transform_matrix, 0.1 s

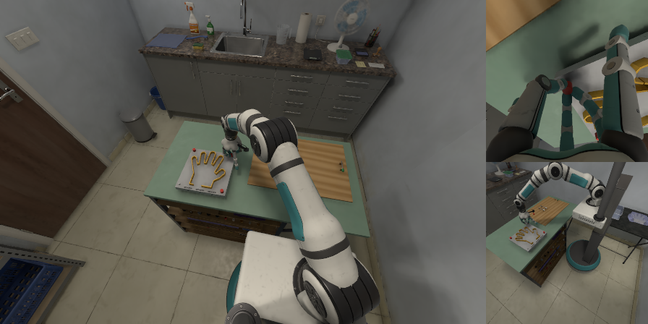R 621 391 894, 4 2 -100, -19 98 2, 11, tips 0 -13 146, 96 -31 143, 8 12 146, -8 11 146, -89 -29 145. Base. Head 12 54. Camera 15 204 1699, 57 11 -81, 20 -98 0
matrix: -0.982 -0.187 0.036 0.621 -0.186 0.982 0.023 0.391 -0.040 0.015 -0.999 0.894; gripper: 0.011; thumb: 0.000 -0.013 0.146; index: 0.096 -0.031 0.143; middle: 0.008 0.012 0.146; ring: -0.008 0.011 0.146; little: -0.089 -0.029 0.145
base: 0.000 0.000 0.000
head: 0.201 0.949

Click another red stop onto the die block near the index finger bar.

matrix: -0.982 -0.186 0.037 0.622 -0.186 0.982 0.023 0.390 -0.040 0.016 -0.999 0.892; gripper: 0.000; thumb: 0.000 0.011 0.129; index: 0.099 -0.033 0.140; middle: -0.005 -0.006 0.132; ring: 0.004 -0.006 0.132
